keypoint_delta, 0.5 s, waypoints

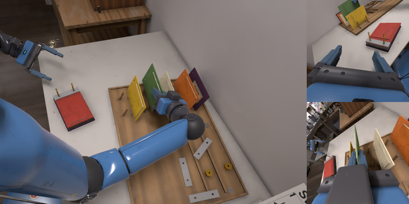R 86 625 490, -38 40 83, 91 34 25, 11. L -323 676 624, 91 37 -18, -36 50 -79, 94. Base. Camera 758, 9 81 58, 99 -11 0

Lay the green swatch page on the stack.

R464456504484489493460490488 L500500500 B500500500
